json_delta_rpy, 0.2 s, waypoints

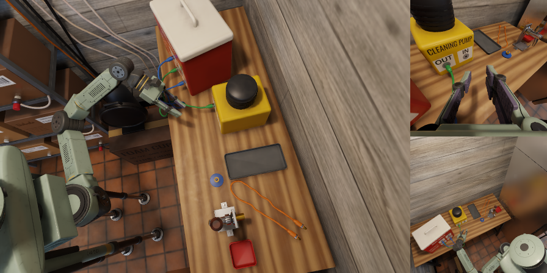R 673 182 1030, 47 -67 -57, -78 -62 8, 31. Base. Camera 659 -237 1767, 7 34 -94, 89 -44 -9

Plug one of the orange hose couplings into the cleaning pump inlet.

{"arm": {"position": {"x": 18.8, "y": -50.4, "z": -8.4}, "rotation": {"roll": -0.9, "pitch": 1.2, "yaw": -1.5}}, "base": {"forward": 0.1, "left": -0.1, "turn_left": 0.0}}
